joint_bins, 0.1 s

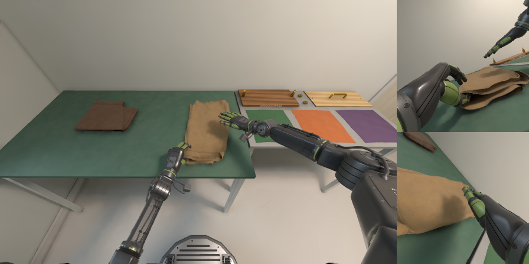R joints 61 38 -83 68 84 -16 -12, 636 -172 816, 25 18 -95, 79 54 31, 30, tips 56 104 75, 27 144 97, 4 153 102, -18 145 97, -40 122 85. L joints -3 2 -16 87 -24 7 40, 520 49 800, 70 -42 -58, -64 0 -77, 29, tips 15 -25 124, 23 -69 125, 6 -68 125, -9 -40 66, -21 -39 60. Torso joints 442. Base. Head 0 48. Camera 101 -1 1409, 67 0 -75, 0 -100 0

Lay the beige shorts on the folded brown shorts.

128 128 128 128 128 128 128 78 128 128 128 128 128 128 128 128 128 128 128 128 128 128 128 128 128 128 128 128 128 128 59 128 128 128 128 129 128 128 129 128 128 128 128 128 128 128 128 128 128 128 128 128
